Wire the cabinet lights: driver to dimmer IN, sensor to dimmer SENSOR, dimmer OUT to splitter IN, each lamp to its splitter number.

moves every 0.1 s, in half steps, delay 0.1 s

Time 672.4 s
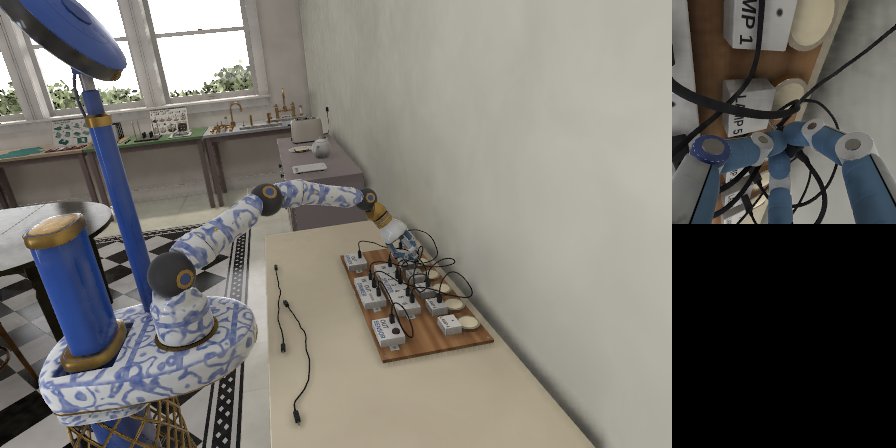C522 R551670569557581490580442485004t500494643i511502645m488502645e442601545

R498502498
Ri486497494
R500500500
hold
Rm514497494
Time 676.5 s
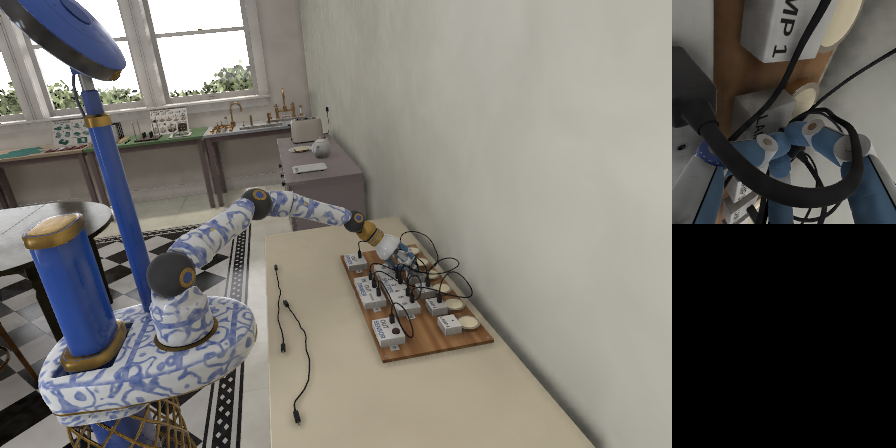C522 R550678567572568488567427487001t500498642i511503646m489503646e432606553

hold
hold
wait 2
R500504500t500502499i482493490m517494491
R500500500t500495501i491498495m508499495
R502500500t500486504i501504499m498504500
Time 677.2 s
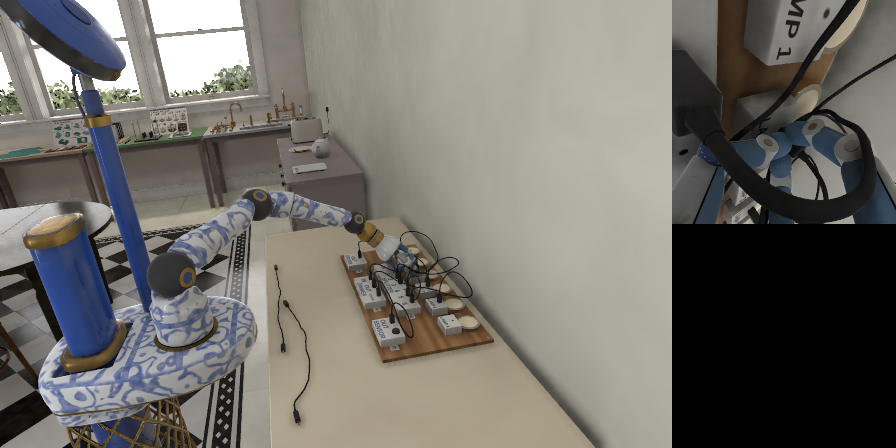C522 R550679567572568488567427487001t500498642i511503646m489503646e432607553

R500498500t500484504i505506500m495506501
R498494500i505507500m495507501
R494490502t500489503i505506501m496506501
R490480501t500491503i502502501m498502501
R484466503t500489502i502501500m497501500
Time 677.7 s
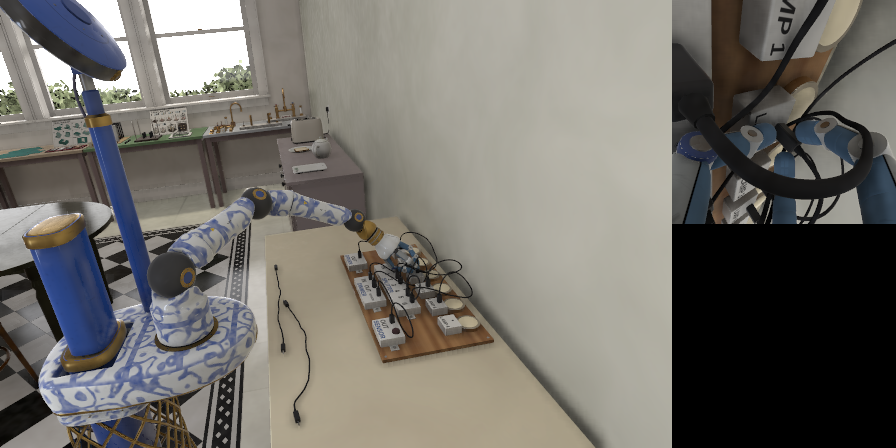C522 R550677567572569488567427487022t500482646i517511646m484511647e432605553

R470440506t500494501
R455420507t500500499i501500500e447444509
R443398510t500504499
R437388512500502500500
R435386510
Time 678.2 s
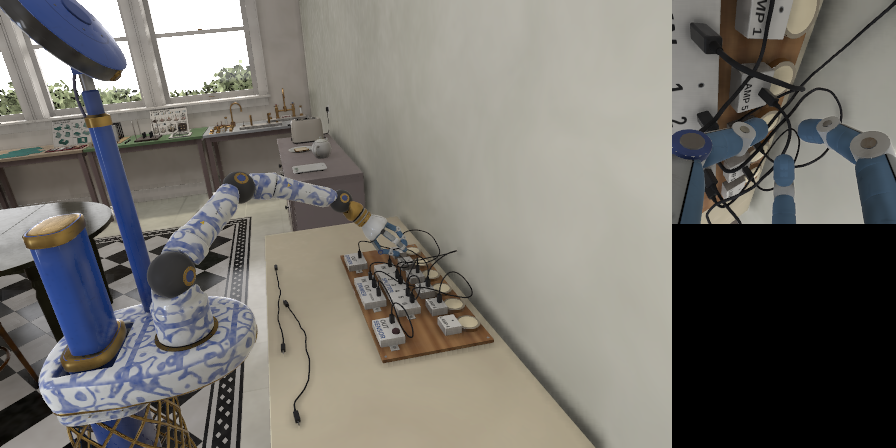C522 R539658569572568488567427487028t500477647i518511647m481511647e421592555

R439392510
R449408509
R459426507
R478458503
R492486499
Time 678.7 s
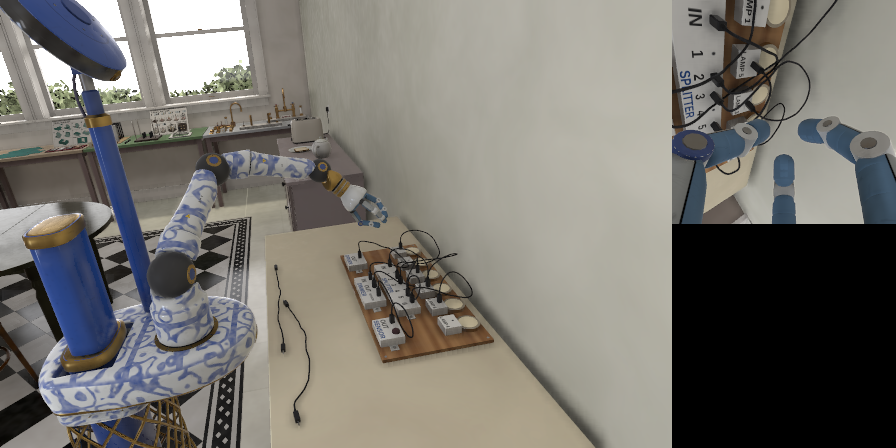C522 R526635572572569488567427487027t500479646i519511647m481511647e406577551

R500498500
hold
hold
B498504500
B495510500
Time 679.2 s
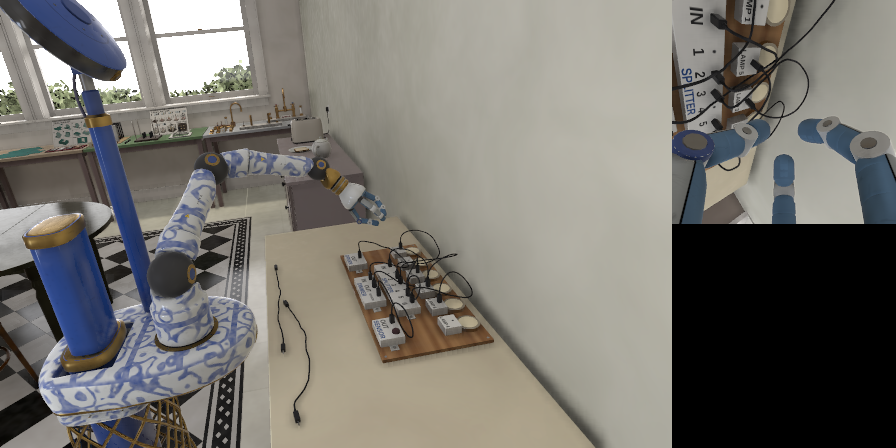C522 R525634572572569487567427487027t500479646i519511647m481511647e405576551

B491518500
B488524500
B486528499
B485531499
B484533500
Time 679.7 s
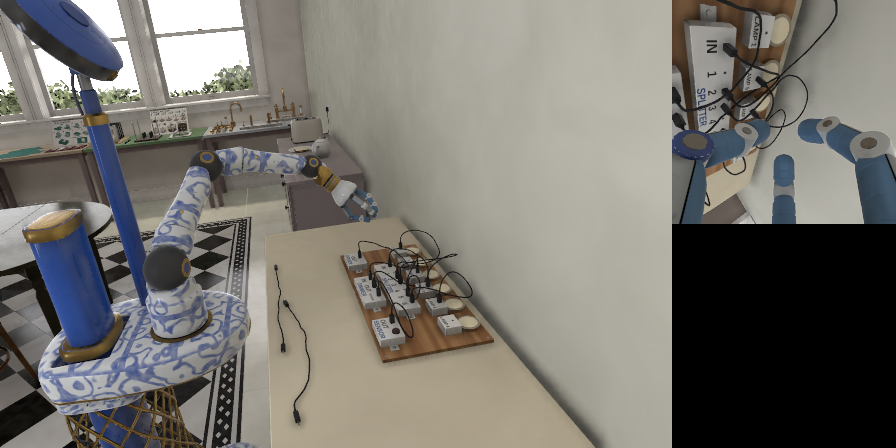C522 R517634582572569487567427487027t500479646i519511647m481511647e399576560

B484533500
B485530500
B487527500
B489522500
B493515500
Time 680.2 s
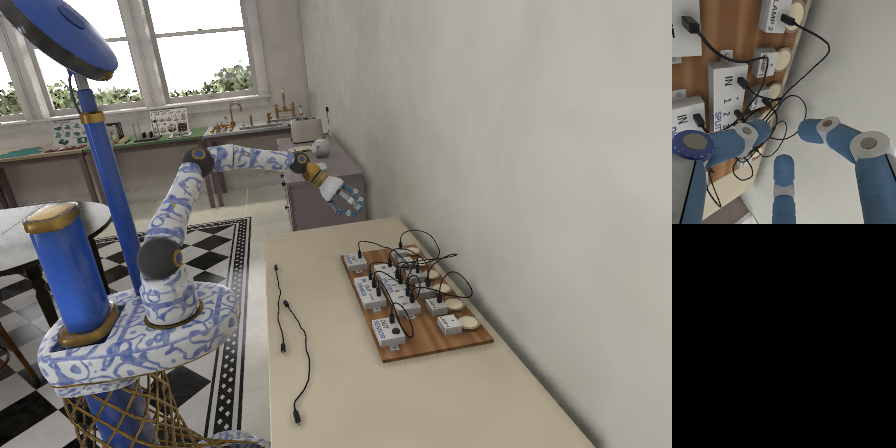C522 R507634597572568487567427487027t500479646i519511647m481511647e388576575

B496508500
hold
hold
hold
hold
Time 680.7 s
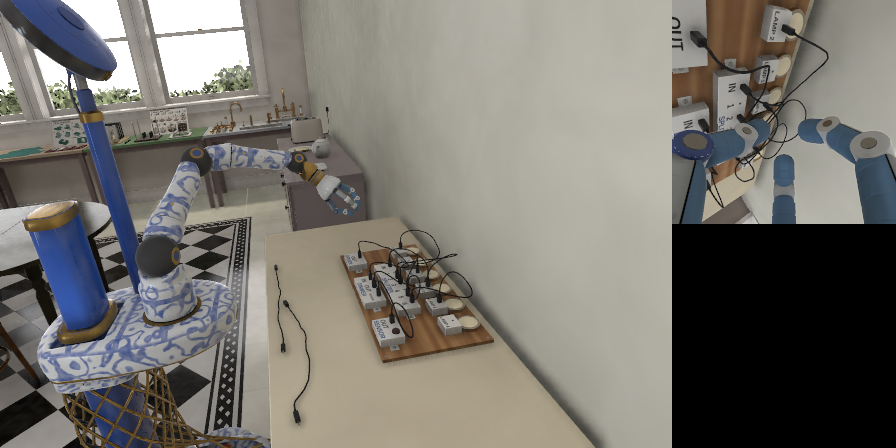C522 R505634599572569487567427487027t500479646i519511647m481511647e385576579

R498500496
R492504469502502500500
R482510437504506500500
R474516408514520499500
R469520392526538498500
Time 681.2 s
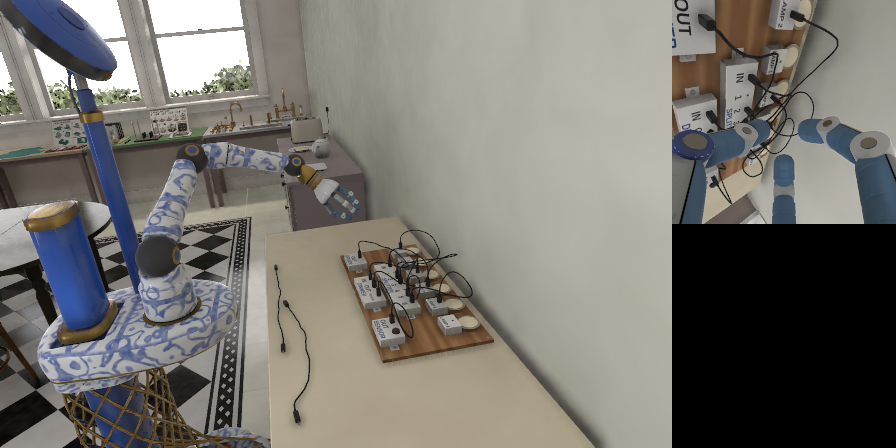C522 R503635590571569487567428482027t500479646i519511647m481511647e383573577

R467520388538556494500
R467518390549568491500
R469518394551576489500
R469520394551580487500
R471520396547578485500
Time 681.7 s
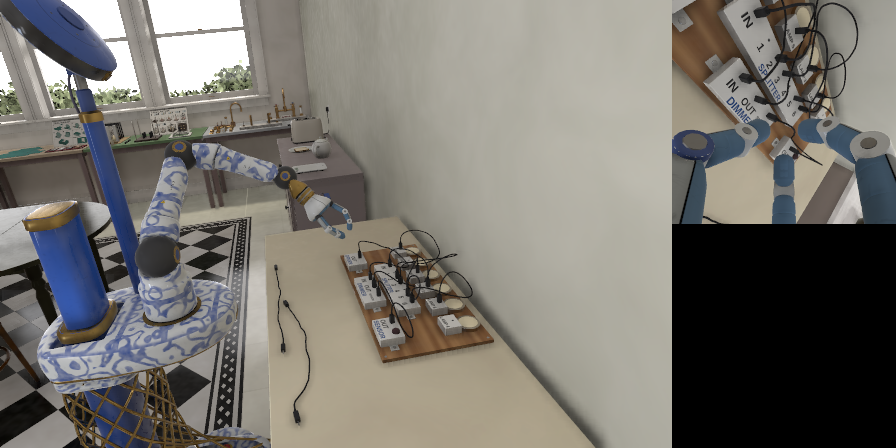C522 R494641561565572475534443425027t500479646i519511647m481511647e376569576

R471520396545578483500
R469520394543580479500
R471520394542578477500
R471518396540578473500
R471520394540580471500
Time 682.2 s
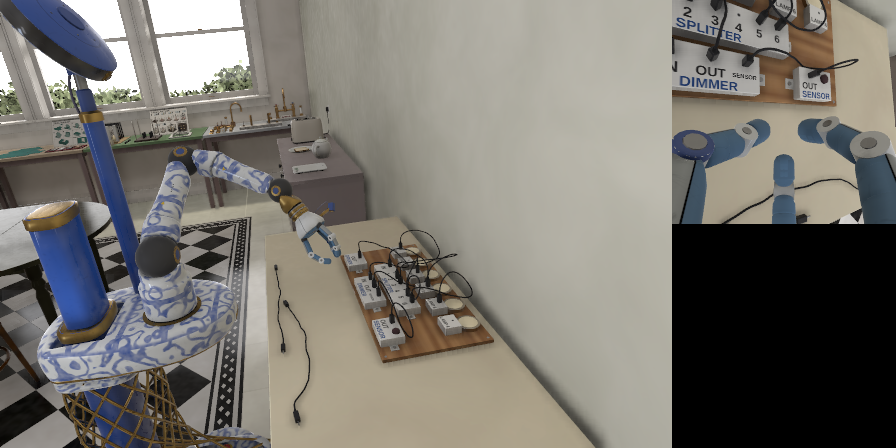C522 R485647532555574461462481410027t500479646i519511647m481511647e376575579

R471520394536580470500
R469520394534580468500
R469520394532578464500
R471520394529576462500
R471522392527578460500
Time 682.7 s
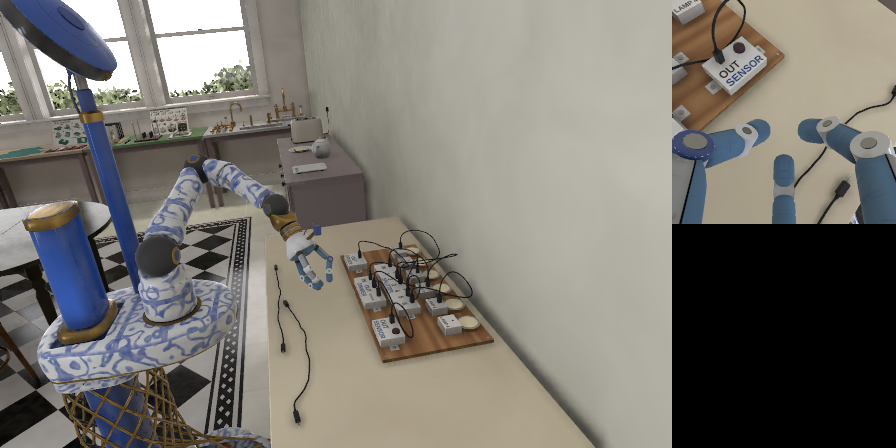C522 R476652503544573448412525461027t500479646i519511647m481511647e385583583

R471522394527578458500e570546501
R471520394523578455500e572542495
R471520394521576453500e577536483
R471522392519576451500
R471524394517574451500
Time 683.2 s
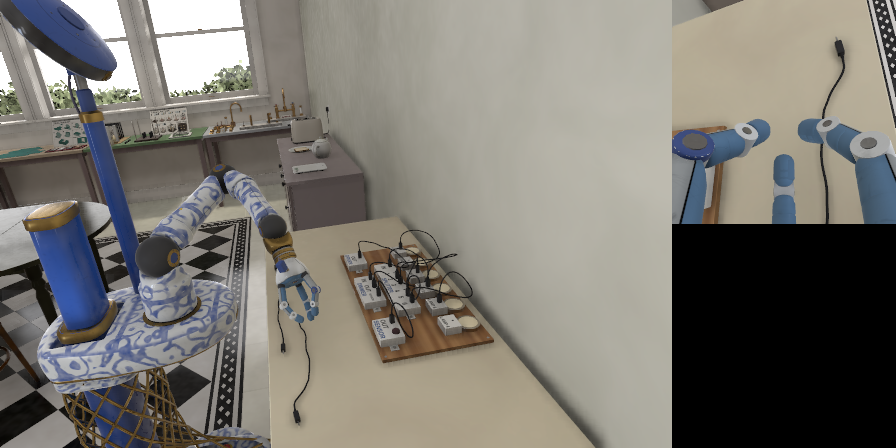C522 R468658474531570436429562533027t500479646i519511647m481511647e404592582

R473536394513566455500
R475550394509556458500e592530444
R482562411506538470500e584548447
R490568433503522484500e567564460
R499564460500508494500e544568475
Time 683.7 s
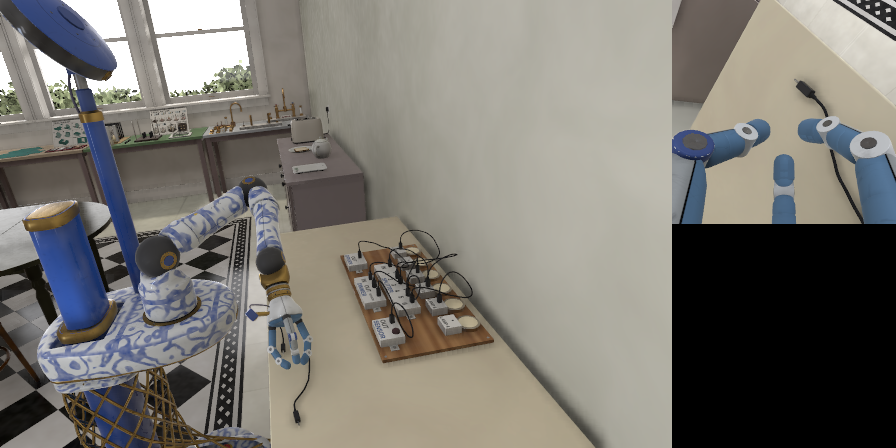C522 R461668449521567429478574564027t500479646i519511647m481511647e427601569

R503554478e527560484
R503532490e512538495
Re504514496
hold
hold
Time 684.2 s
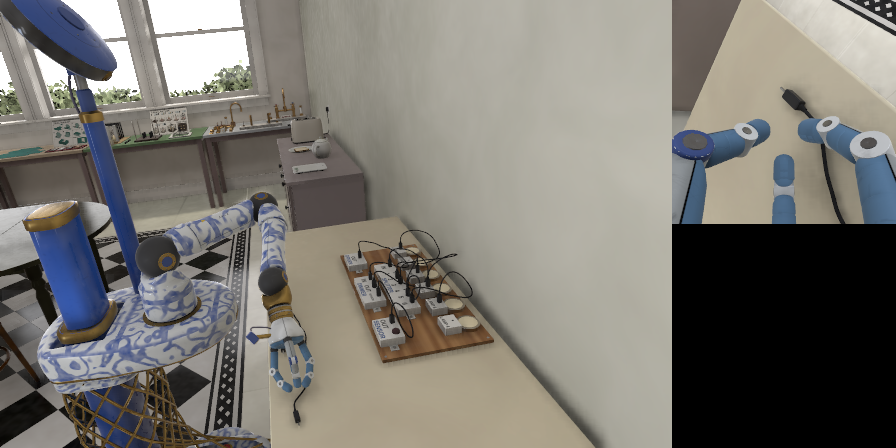C522 R461679443520567428482574564027t500479646i519511647m481511647e434613565

R500500500
hold
R499504488
R498510466
R497518450
R495524450e533554462
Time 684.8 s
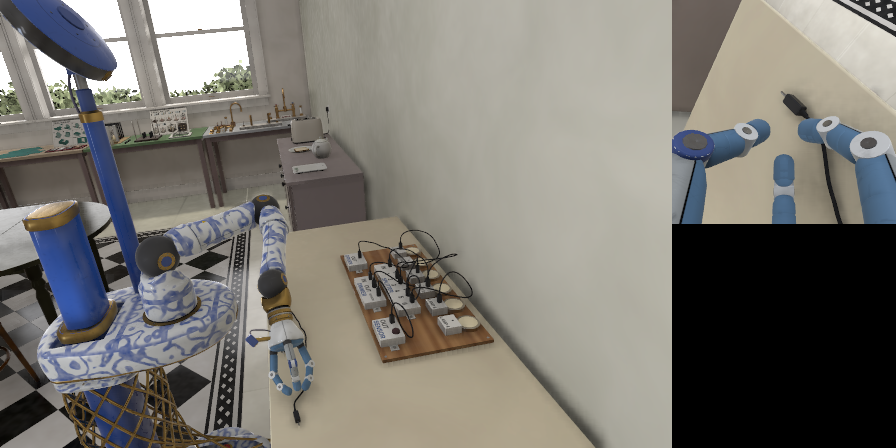C522 R461680440520567428482574564027t500479646i519511647m481511647e436616562

R496526462500498500500
R499524478
R499522488t500504500i496497500m504498500
R500518496
R500516500t500504500i495497500m504498500
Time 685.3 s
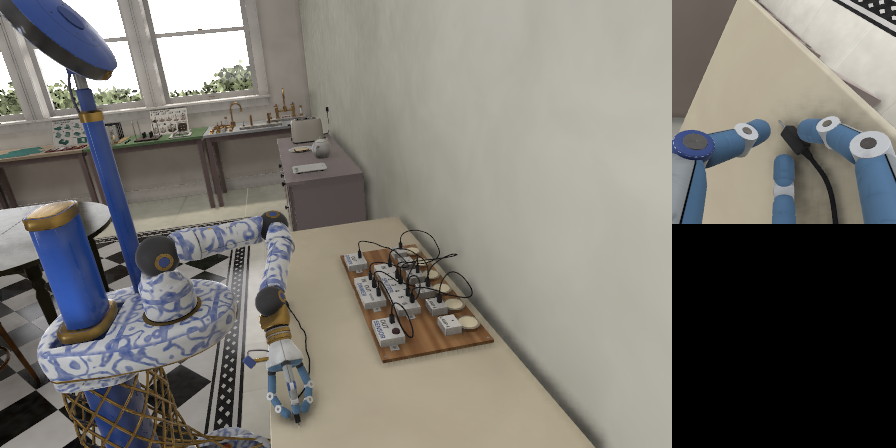C522 R460686431521567429482574564027t500479646i518511647m481511647e442626555

R500514500t500504500i495498500m504497500
R500512500t500504500i495499500m504499500
Rt500504500i495500500m504500500
Rt500504500i500503501m500504501
Rt500504500
